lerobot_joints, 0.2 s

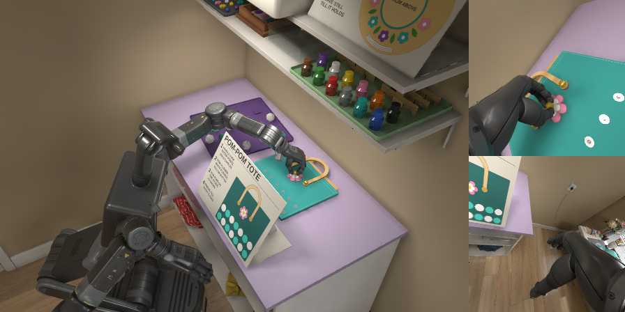R joints 57 111 17 123 118 -94 37, 319 -347 1043, 0 0 -100, 100 0 0, 96, tips 15 -12 123, 21 106 124, 4 106 125, -13 107 122, -28 104 102. L joints 113 48 -85 91 65 -75 52, 665 260 843, 2 -1 -100, -99 -12 -1, 5, tips 16 -37 123, 24 -58 125, 6 -56 124, -10 -43 56, -22 -42 51. Torso joints 102. Base. Camera 514 -955 2060, -6 73 -68, 100 6 -3
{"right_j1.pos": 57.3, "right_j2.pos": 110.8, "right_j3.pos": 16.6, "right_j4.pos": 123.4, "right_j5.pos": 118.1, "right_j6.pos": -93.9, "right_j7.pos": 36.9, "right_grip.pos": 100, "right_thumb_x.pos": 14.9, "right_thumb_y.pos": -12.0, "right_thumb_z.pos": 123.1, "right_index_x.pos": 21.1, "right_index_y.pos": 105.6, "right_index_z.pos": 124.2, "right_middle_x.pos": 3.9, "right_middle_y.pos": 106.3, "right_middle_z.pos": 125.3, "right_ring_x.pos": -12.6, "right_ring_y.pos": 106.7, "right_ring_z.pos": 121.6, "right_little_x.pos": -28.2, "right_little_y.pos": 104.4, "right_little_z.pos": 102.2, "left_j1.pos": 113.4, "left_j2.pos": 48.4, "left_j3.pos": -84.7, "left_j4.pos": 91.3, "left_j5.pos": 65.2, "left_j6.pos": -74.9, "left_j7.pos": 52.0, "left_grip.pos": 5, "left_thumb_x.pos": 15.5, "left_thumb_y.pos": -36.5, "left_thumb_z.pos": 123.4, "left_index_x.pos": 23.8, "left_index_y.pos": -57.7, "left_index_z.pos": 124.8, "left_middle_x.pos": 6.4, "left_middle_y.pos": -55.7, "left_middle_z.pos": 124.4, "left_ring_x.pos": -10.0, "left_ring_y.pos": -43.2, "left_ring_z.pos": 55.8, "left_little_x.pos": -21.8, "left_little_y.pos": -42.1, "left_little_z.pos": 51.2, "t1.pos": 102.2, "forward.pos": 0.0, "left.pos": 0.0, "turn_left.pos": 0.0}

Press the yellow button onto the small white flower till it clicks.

{"right_j1.pos": 57.2, "right_j2.pos": 111.1, "right_j3.pos": 16.9, "right_j4.pos": 123.2, "right_j5.pos": 118.3, "right_j6.pos": -93.8, "right_j7.pos": 36.8, "right_grip.pos": 100, "right_thumb_x.pos": 14.9, "right_thumb_y.pos": -12.0, "right_thumb_z.pos": 123.1, "right_index_x.pos": 21.1, "right_index_y.pos": 105.6, "right_index_z.pos": 124.2, "right_middle_x.pos": 3.9, "right_middle_y.pos": 106.3, "right_middle_z.pos": 125.3, "right_ring_x.pos": -12.6, "right_ring_y.pos": 106.7, "right_ring_z.pos": 121.6, "right_little_x.pos": -28.2, "right_little_y.pos": 104.3, "right_little_z.pos": 102.2, "left_j1.pos": 113.3, "left_j2.pos": 48.4, "left_j3.pos": -84.8, "left_j4.pos": 91.2, "left_j5.pos": 65.5, "left_j6.pos": -75.4, "left_j7.pos": 51.8, "left_grip.pos": 0, "left_thumb_x.pos": 16.7, "left_thumb_y.pos": -56.1, "left_thumb_z.pos": 115.6, "left_index_x.pos": 21.7, "left_index_y.pos": -47.5, "left_index_z.pos": 121.0, "left_middle_x.pos": 5.7, "left_middle_y.pos": -45.4, "left_middle_z.pos": 119.9, "left_ring_x.pos": -10.2, "left_ring_y.pos": -43.5, "left_ring_z.pos": 55.5, "left_little_x.pos": -21.2, "left_little_y.pos": -41.4, "left_little_z.pos": 52.0, "t1.pos": 101.4, "forward.pos": 0.1, "left.pos": -0.1, "turn_left.pos": 0.0}
